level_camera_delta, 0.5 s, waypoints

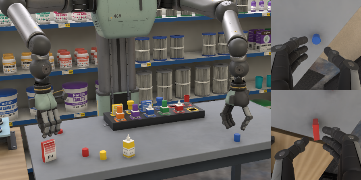R -338 490 1324, 1 100 -1, 67 -1 -74, 30, tips 0 -25 145, 23 23 147, 0 23 147, -23 23 147. L 393 537 1462, 0 100 -1, 73 0 -69, 37, tips 0 28 145, 23 -26 146, 0 -27 147, -23 -26 147. Base. Camera 608, -1 25 97, 100 3 0

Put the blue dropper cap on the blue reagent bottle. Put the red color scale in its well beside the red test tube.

R500519502500500500499t500500500i500500500m500500501r500500499 L505523503500500500501t500500500i500501500m500500500r500500500 B500500500
